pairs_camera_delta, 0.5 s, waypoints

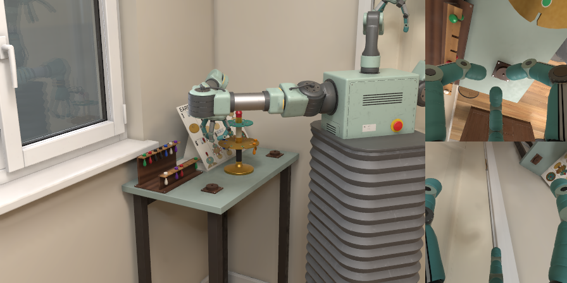R 649 -452 1925, -9 76 64, -84 -40 36, 142, tips 0 -82 147, 71 41 147, -71 41 147. L 3 -4 2019, -5 95 30, 95 -5 31, 29, tips 0 23 132, 19 -11 133, -19 -11 133. Base. Camera 729, -2 -96 -28

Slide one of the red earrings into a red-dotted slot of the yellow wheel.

R: position x=+0 y=+0 z=+0 | L: position x=-124 y=+85 z=+10 rotation rx=-1.4 ry=-8.6 rz=-6.4 grip=+1 thumb thumb_x=+0 thumb_y=+0 thumb_z=-1 index index_x=+0 index_y=+1 index_z=-1 middle middle_x=+0 middle_y=+1 middle_z=+0 | base forward=+0 left=+0 turn_left=+0.0
